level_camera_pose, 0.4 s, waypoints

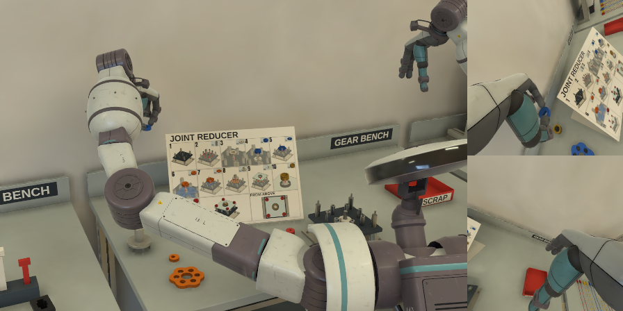R 550 500 1775, 0 100 0, -14 0 99, 119, tips 21 -13 152, 30 130 154, 6 130 155. L -254 666 1762, -1 100 2, -42 1 -91, 12, tips 24 -35 133, 26 -79 135, 9 -56 78. Base. Camera 959, 1 39 92, 100 -2 0
R637625694500600500486500599119t500500500i500500500m500500500 L436667691499600502458501409012t500500500i500500500m500500500 B500500500

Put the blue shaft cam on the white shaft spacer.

R638625694 L473667682501600501434501425000t500494498i501506498
